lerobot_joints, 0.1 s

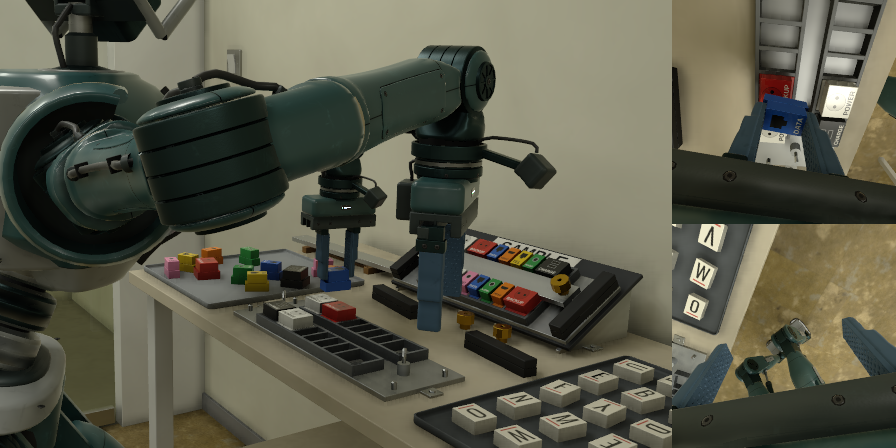R joints 127 75 -112 117 -75 99 72, 370 -345 212, 0 0 -100, -52 -86 0, 110. L joints 73 47 -70 116 -97 103 -12, 402 184 104, -1 1 -100, -98 -21 1, 36. Torso joints 321. Base. Camera 79 -1062 435, 24 95 -19, 97 -24 3
{"right_j1.pos": 127.2, "right_j2.pos": 74.9, "right_j3.pos": -111.8, "right_j4.pos": 116.5, "right_j5.pos": -75.5, "right_j6.pos": 98.6, "right_j7.pos": 72.0, "right_grip.pos": 100, "left_j1.pos": 72.5, "left_j2.pos": 46.9, "left_j3.pos": -69.8, "left_j4.pos": 115.8, "left_j5.pos": -97.2, "left_j6.pos": 102.6, "left_j7.pos": -11.5, "left_grip.pos": 33, "t1.pos": 320.6, "forward.pos": 0.0, "left.pos": 0.0, "turn_left.pos": 0.0}

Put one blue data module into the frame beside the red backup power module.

{"right_j1.pos": 127.3, "right_j2.pos": 74.9, "right_j3.pos": -111.7, "right_j4.pos": 116.6, "right_j5.pos": -75.4, "right_j6.pos": 98.6, "right_j7.pos": 72.1, "right_grip.pos": 100, "left_j1.pos": 71.9, "left_j2.pos": 41.1, "left_j3.pos": -71.1, "left_j4.pos": 110.6, "left_j5.pos": -100.2, "left_j6.pos": 101.3, "left_j7.pos": -4.4, "left_grip.pos": 23, "t1.pos": 320.6, "forward.pos": -0.1, "left.pos": -0.1, "turn_left.pos": 0.0}
